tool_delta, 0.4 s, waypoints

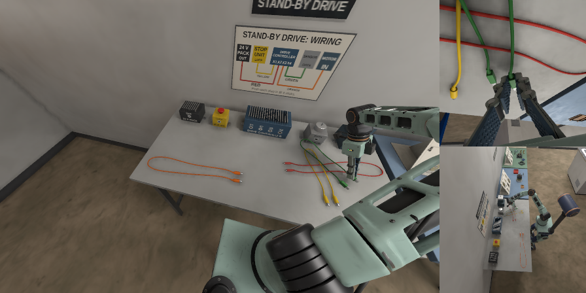R 595 595 307, 28 87 -40, 83 0 56, 12. Base. Camera 643, 0 79 61, 100 0 0

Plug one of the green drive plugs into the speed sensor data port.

R491510464477500460489 B500500501
